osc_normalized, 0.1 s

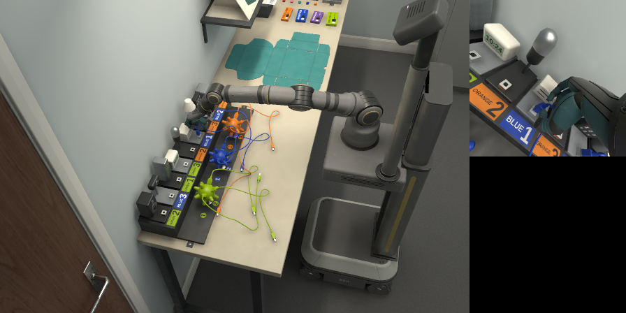R 693 136 123, -7 5 -100, 100 0 -7, 13, tips 15 22 90, 14 57 91, 5 37 62. Base. Camera 105 1312 1491, 23 -60 -77, -96 -27 -7

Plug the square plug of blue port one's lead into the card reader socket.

[0.000, 0.000, 0.000, 0.000, 0.000, 0.000, 0.68, 0.000, 0.000, 0.000, 0.000, 0.000, 0.000, 0.000, 0.000, 0.000, 0.000, 0.000, 0.000]
